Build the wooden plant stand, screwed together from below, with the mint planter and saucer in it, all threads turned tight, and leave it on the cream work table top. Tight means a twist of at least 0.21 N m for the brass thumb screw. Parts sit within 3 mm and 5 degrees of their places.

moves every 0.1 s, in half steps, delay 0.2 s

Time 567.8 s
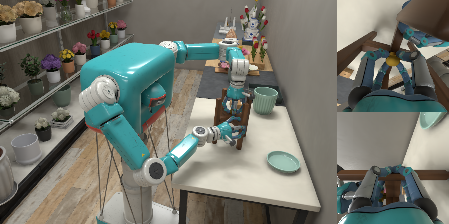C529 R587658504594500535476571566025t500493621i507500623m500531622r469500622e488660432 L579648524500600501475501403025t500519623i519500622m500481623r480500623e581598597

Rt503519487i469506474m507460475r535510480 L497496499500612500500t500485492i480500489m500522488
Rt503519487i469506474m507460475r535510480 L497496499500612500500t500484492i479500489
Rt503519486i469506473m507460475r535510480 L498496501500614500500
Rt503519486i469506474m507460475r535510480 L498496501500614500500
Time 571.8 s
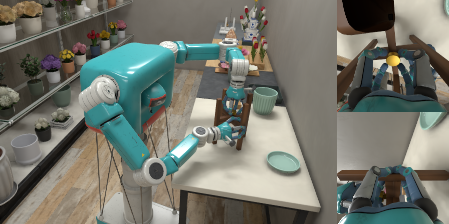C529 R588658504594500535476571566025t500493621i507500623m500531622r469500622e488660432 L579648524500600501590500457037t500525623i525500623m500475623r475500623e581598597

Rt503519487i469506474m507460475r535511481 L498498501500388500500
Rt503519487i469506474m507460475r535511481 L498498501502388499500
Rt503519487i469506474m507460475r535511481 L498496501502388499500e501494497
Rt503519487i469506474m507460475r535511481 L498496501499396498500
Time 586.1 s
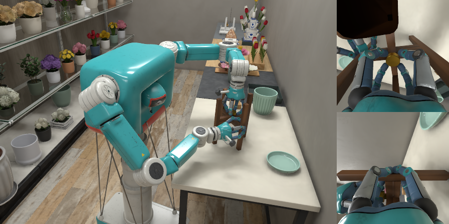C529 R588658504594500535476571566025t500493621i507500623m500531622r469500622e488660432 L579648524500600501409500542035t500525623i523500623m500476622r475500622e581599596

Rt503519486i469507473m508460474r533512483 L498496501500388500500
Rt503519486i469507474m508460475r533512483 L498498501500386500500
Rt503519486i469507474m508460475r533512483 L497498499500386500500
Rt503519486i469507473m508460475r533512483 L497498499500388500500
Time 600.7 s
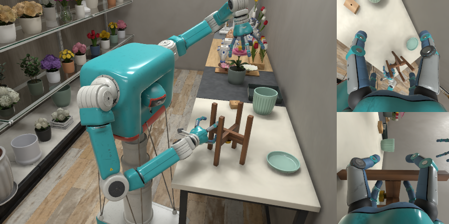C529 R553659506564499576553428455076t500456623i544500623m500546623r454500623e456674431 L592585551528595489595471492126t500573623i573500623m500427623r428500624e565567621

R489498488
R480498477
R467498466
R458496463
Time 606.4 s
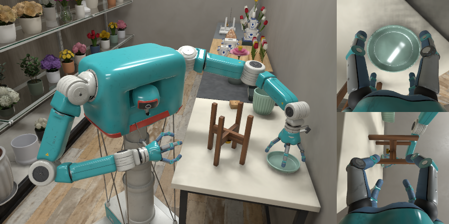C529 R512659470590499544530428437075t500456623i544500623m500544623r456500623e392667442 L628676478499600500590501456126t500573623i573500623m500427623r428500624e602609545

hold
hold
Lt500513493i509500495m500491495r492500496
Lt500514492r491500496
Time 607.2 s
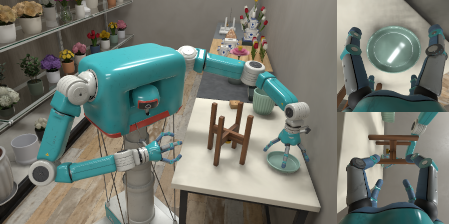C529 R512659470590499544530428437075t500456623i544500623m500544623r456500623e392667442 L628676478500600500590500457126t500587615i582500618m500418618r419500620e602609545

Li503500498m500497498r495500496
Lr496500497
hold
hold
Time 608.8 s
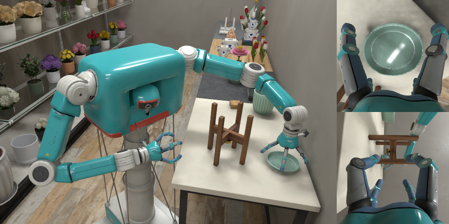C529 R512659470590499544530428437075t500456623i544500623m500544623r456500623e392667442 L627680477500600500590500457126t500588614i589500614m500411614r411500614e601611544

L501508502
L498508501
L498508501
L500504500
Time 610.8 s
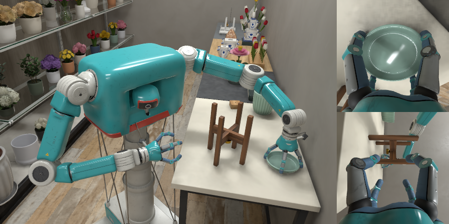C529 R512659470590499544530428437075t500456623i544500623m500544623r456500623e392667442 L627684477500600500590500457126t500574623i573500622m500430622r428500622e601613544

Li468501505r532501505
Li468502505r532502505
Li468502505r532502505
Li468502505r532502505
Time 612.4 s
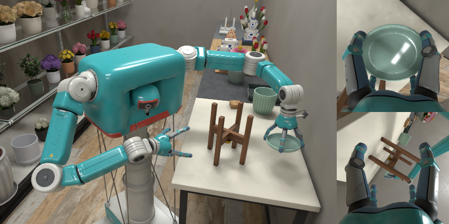C529 R516653469574527562540408493126t500428623i573500623m500573623r427500623e408655419 L623660480505600493588493453126t500573623i572500622m500430622r428500622e604600555

R517458472443492498500 L474410515491508494500i467505505r532505505
R517454472444494499500 L471410515493510493500i467505505r532505505
R516452474443494502500 L470412516492510491500i467505505r532505505
R518450476443494505500 L468412517493510490500i467505505r532505505
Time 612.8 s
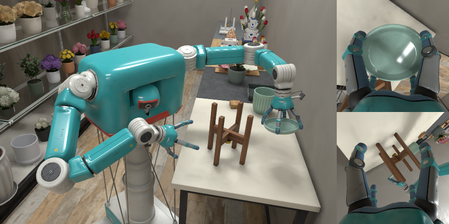C529 R520644462570552549536415539126t500428623i573500623m500573623r427500623e419642407 L618639483511598486584483448126t500573623i572500622m500430622r428500622e605591563

R517450479445492508500 L464414518494510492500i467505505r532505505
R515448483446488510500 L456416518495512493500i467505505r532505505
R514448488449484513500 L450422519497514492500i467505505m500528505r532505505e491464518
R513446498451480517500 L443428519499516491500i467505505r532505505e490462510
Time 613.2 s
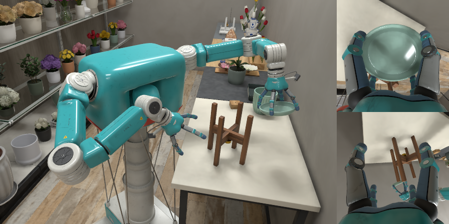C529 R524635457565571527536440572126t500428623i573500623m500573623r427500623e434624400 L611620487517596480578474443126t500573623i572500622m500430622r428500622e604583569

R511448505455474519500 L432444517504518495500i467506505r532506505
R510448510459468521500 L424460516509520499500i467506505r533506505
R508452516463466520500 L417482510514524503500i467506505r533506505
R507454522469464521500 L417506506516526506500i467506505r533506505
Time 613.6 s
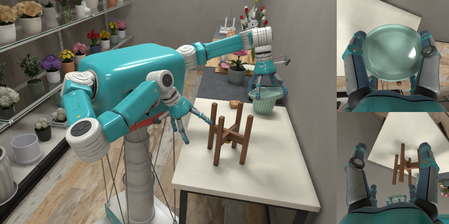C529 R526624456552585509526474593126t500428623i573500623m500573623r427500623e450603400 L598607491519596479569471433126t500573623i572500622m500430622r428500622e602576572

R505462521475466520500 L420526504520526511500i467506505r532506505
R502472518483474514500 L423540501523526516500i467506505r533506505
R501484512490484507500 L431544498521524517500i467506505m500527505r533506505
L444540497517518515500i467506505r533506505
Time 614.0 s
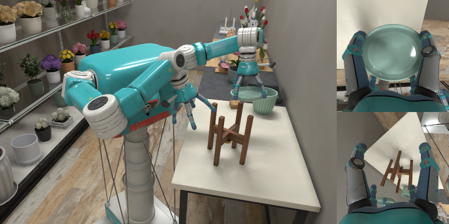C529 R527616460538593501504498600126t500428623i573500623m500573623r427500623e461588406 L580610492511599489555485418126t500573623i572500622m500430622r428500622e602575565

R499496503 L463528499512512511500i467506505r533506505
L481514501506508505500i467506505r533506505
R498496501500500500500 L493502500i467507505r533506505
Li467507505r533507505
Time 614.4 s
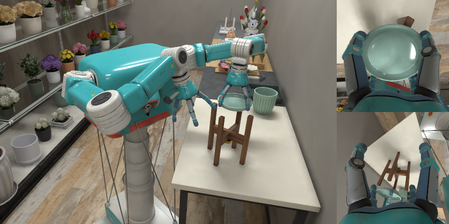C529 R527615461536593500499501600126t500428623i573500623m500573623r427500623e464586407 L570619492501600500545500411126t500573623i572500622m500430622r428500622e602579557

R498498501 L498496501i467507505r533507505
Li467507505r533507505
Li467507505m500526505r533507505
Li466507505r533507505
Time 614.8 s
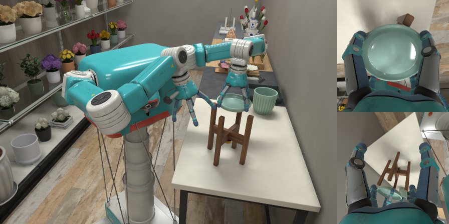C529 R527615461536593500499501600126t500428623i573500623m500573623r427500623e464586407 L569619492500600500544500410126t500573623i572500622m500430622r428500622e603579556

Li466507505r533507505
L497498502t500483505i471507505m500521505r528507505
L497502502502500499500t500485504i474507505m500518504r525507505
L495510503501500497500t500487504i476506505m500516504r523507505
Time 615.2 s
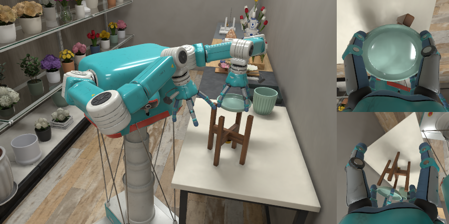C529 R527615461536593500499501600126t500428623i573500623m500573623r427500623e464586407 L569619492500600500545500410126t500573623i572500622m500430622r428500622e603579556

L492518503499500496500t500488504i477506505m500515504r522506505
L492526503i478506505m500514504r521506505
L497532502t500489504i479505505r520506505
L499536503i480505505m500513504r519505505
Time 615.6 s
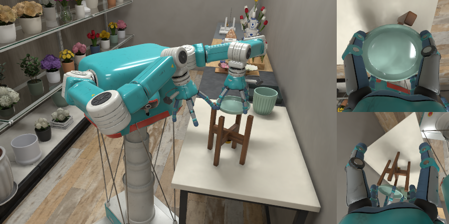C529 R527615461536593500499501600126t500428623i573500623m500573623r427500623e464586407 L569623492503600500545499410126t500574623i573500622m500429622r428500622e603580555

L499540503i480505505r519505505
L498544501t500490504i481505505r519505505e502516499
L498548501i481505505r519505505
L498550501i481505505r519505505
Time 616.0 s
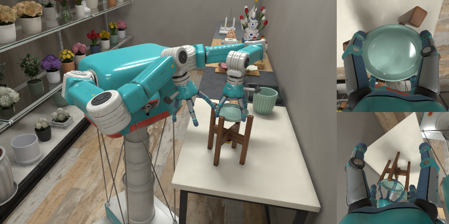C529 R528615461536593500499501600126t500428623i573500623m500573623r427500623e464586407 L568632492502600500545499410126t500574623i573500622m500429622r427500622e604585556

L497550502t500490503i481505505m500513504r518505505
L499540503i481505505r518505505
L499526503i481505505r518505505
L498512501i481505505r518505505
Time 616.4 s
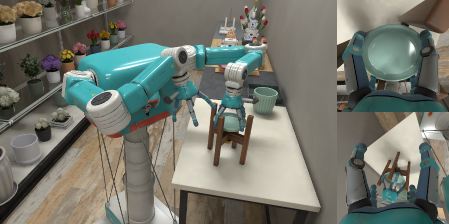C529 R528615461536593500499501600126t500428623i573500623m500573623r427500623e464586407 L568643492502600500545499411126t500574623i573500622m500429622r427500622e604590556

L498504501502500499500i481505505r518505505
Li481505505r518505505
L498496501i481505505r518505505
Li481505505r519505505
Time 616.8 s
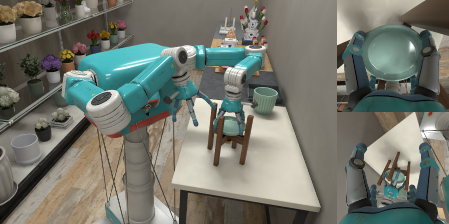C529 R527615461536593500499501600126t500428623i573500623m500573623r427500623e464586407 L569647492503600501545500411126t500574623i573500622m500429622r427500622e604592555

Li481505505r519505505
Li481505505r518505505
L498498501i481505505r518505505
L498500501i481505505r518505505
L499502503i481505505r519505505
L501504502i481505504m500512503r519505504
L501506502i481505505r519505504
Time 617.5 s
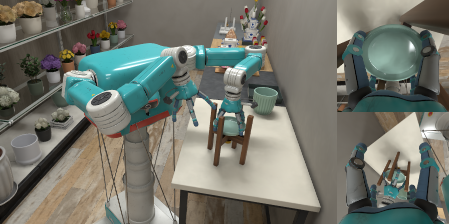C529 R527615461536593500499501600126t500428623i573500623m500573623r427500623e464586407 L568647492503600501545500411126t500574623i573500622m500429622r427500622e604592555

L498506501i481505505r518505504
L498504501i481505505r518505504
L498504501i481505505r518505505
L498502501i481505505r518505505
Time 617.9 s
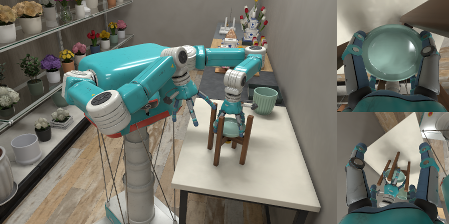C529 R528615461536593500499501600126t500428623i573500623m500573623r427500623e464586407 L569649492503600501545499411126t500574623i573500622m500429622r428500621e604593555

L498496501i481505505r518505505
Li481505505r518505505
Li481505505r518505505
Li481505505r518505505
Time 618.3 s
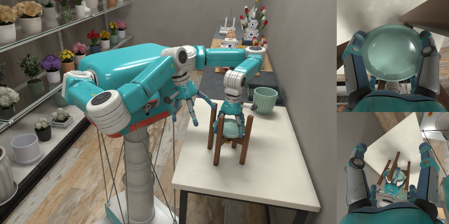C529 R527615461536593500499501600126t500428623i573500623m500573623r427500623e464586407 L569649492502600500545499411126t500574622i573500622m500429622r427500621e604594555

Li481505505r518505505
Li481505505r518505505
Lt500499500i490503503m500501501r509503503
Lt500508496i505500498m500495498r495500498
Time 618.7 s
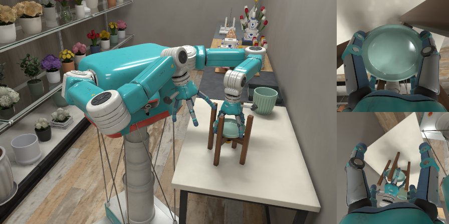C529 R527615461536593500499501600126t500428623i573500623m500573623r427500623e464586407 L569649492503600501545499411126t500574622i573500622m500429622r427500622e604594555

Lm500495498r495500498
Lt500507496i505500498m500495498r495500498
Lt500507495i505500497m500495497r495500497
Lt500507495i505500497m500495497r495500497
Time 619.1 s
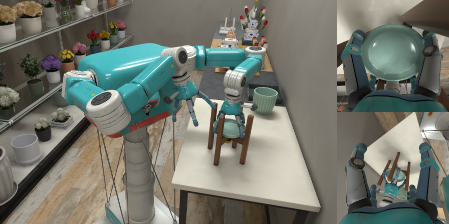C529 R527615461536593500499501600126t500428623i573500623m500573623r427500623e464586407 L569649492503600501545499411126t500580620i576500620m500426621r424500620e604594555

Li505500497m500495497r495500497
hold
Li502500499r498500499
hold
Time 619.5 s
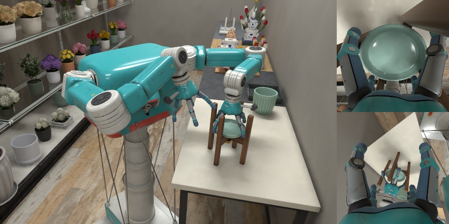C529 R527615461536593500499501600126t500428623i573500623m500573623r427500623e464586407 L569649492503600501545500411126t500588614i581500617m500420618r419500617e604594555

Lm500499500
Li501500500
Lm500499500
Lt500493505i491500505m500509504r510500505
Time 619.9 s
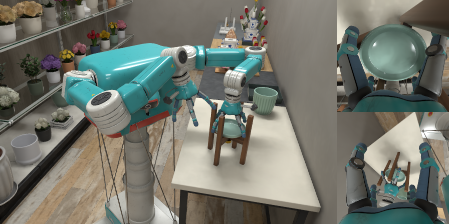C529 R527615461536593500499501600126t500428623i573500623m500573623r427500623e464586407 L569649492503600501545500411126t500589614i583500616m500418617r417500616e604594555

Lt500479510i482500507m500517507r518500507
hold
Li489500503m500511503r511500503
Lt500497502i492500503m500506502r508500503
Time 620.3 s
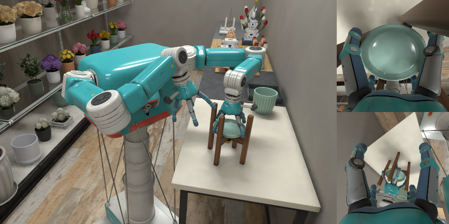C529 R527615461536593500499501600126t500428623i573500623m500573623r427500623e464586407 L569649492503600501545500411126t500580619i576500620m500425620r425500620e604594555

Lt500491504i481500505m500517504r519500505
Lt500483505i471500506m500527505r529500505
Lt500479506i466500506m500532505r534500505
hold
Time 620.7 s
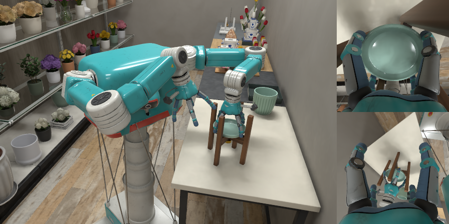C529 R527615461536593500499501600126t500428623i573500623m500573623r427500623e464586407 L569649492503600501545499411126t500574622i573500621m500429622r428500621e604594555

Lt500481505i468500505m500530504r532500504
L499498503t500483505i472500506m500525505r527500505
L499494503t500485504i475500505m500522504r525500505
L499492503t500487504i477500505m500521504r523500505
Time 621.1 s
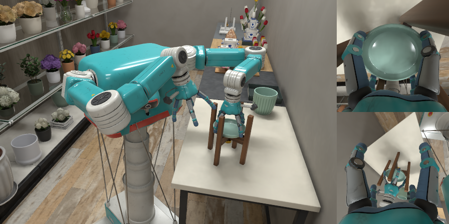C529 R527615461536593500499501600126t500428623i573500623m500573623r427500623e464586407 L569649492503600500545499411126t500573623i572500622m500430622r429500622e604593555

L501488504t500488504i478500505m500519504r522500505
L501488504i479500505r521500505
L501492504t500489504m500518504r520500505
Li480500505m500517504
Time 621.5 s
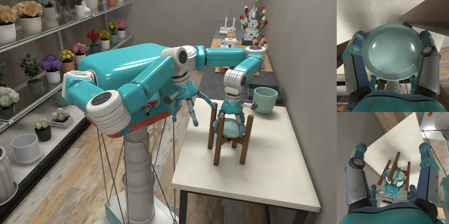C529 R528615461536593500499501600126t500428623i573500623m500573623r427500623e464586407 L569649493503600501545499411126t500573623i573500622m500430622r429500622e604593556

hold
Lt500489503r520500505
Lt500490503
Li481501505r519501505
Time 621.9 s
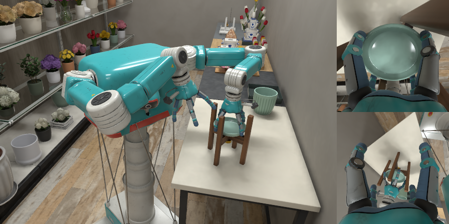C529 R528615461536593500499501600126t500428623i573500623m500573623r427500623e464586407 L569648493503600501545500411126t500574623i573500622m500430622r428500622e604593556

Li481501505m500516504r519501505
L501498502i481501505
L501500502
L498504501
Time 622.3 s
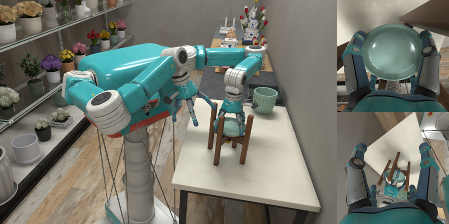C529 R527615461536593500499501600126t500428623i573500623m500573623r427500623e464586407 L569648493503600501545500411126t500574622i573500622m500430622r428500622e604593556

L498504501
L498502501
L498502501
L498496501
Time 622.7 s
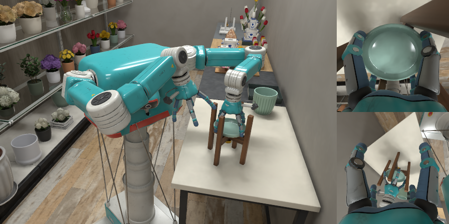C529 R527615461536593500499501600126t500428623i573500623m500573623r427500623e464586407 L569649493503600501545499411126t500574622i573500622m500430622r428500622e605593556

hold
hold
hold
hold
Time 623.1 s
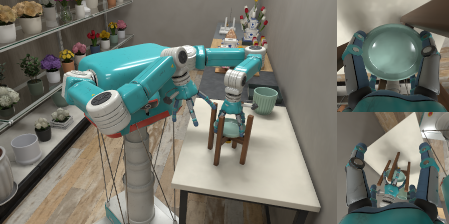C529 R528615461536593500499501600126t500428623i573500623m500573623r427500623e464586407 L569649493503600501545499411126t500574622i573500622m500430622r428500622e605593556

Li480501505r519501504
Lt500508496i505500498m500495498r495500498
hold
Lt500507496i505500498m500495498r495500498
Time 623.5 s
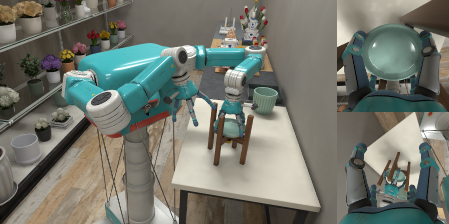C529 R527615461536593500499501600126t500428623i573500623m500573623r427500623e464586407 L569649493503600501545499411126t500574622i573500622m500430622r428500622e605593556

L499498503t500507496i505500498m500495498r495500498
Lt500507495i505500497m500495497r495500497
Lt500506496i505500497m500495497r495500497
Li505500497m500495497r495500497
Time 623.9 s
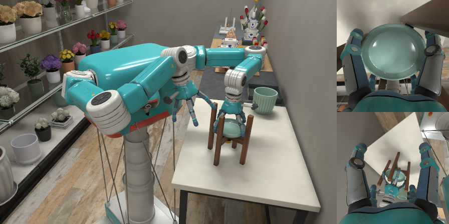C529 R527615461536593500499501600126t500428623i573500623m500573623r427500623e464586407 L569649493503600501545499411126t500583618i578500620m500424620r423500620e605593556

Lm500498499r498500499
Lm500499500r499500500
Li502500499
Lm500499500r499500500
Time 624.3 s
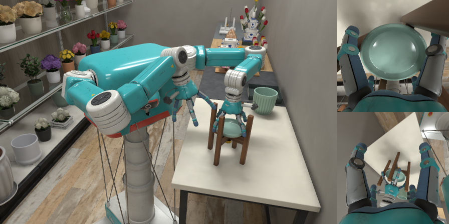C529 R527615461536593500499501600126t500428623i573500623m500573623r427500623e464586407 L569649493503600501545500411126t500589614i584500616m500419617r418500617e605593556

hold
Lm500498499r498500499
L498496501i501500499r498500499
L498492501
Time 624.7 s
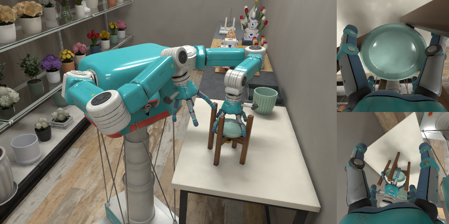C529 R527615461536593500499501600126t500428623i573500623m500573623r427500623e464586407 L569649493503600501545500411126t500589614i586500616m500418617r416500617e605593556

L498484501i501500500r498500499
L498468501i500500501m500499500
L500452500i500500501
L500436500i502500499m500499500r498500499
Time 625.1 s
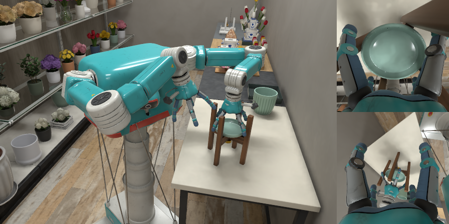C529 R527615461536593500499501600126t500428623i573500623m500573623r427500623e464586407 L569648493503600501545500411126t500589614i587500615m500417617r415500616e605593556

L498428501m500498499
L498426501m500498499
L499428503m500498499r499500499
L505434511499498498500m500498499
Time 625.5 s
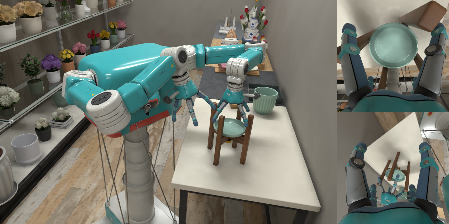C529 R527615461536593500499501600126t500428623i573500623m500573623r427500623e464586407 L569636493503600501545499411126t500589614i588500615m500415616r413500615e604587557

L512448528498496497500m500498499
L526468555497494495500m500498499
L539484575495494493500
L548496588497492492500r500500501
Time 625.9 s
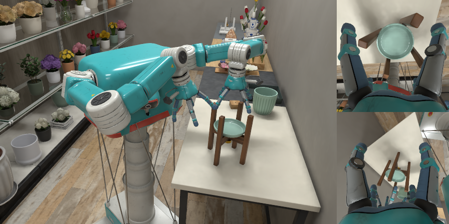C529 R527615461536593500499501600126t500428623i573500623m500573623r427500623e464586407 L571622496504600500546498411126t500589614i589500614m500413615r412500614e603580560

L553504592499492491500
L556508590499492491500r500500501
L560510588499492491500r500500499
L563512585500492493500r498500499
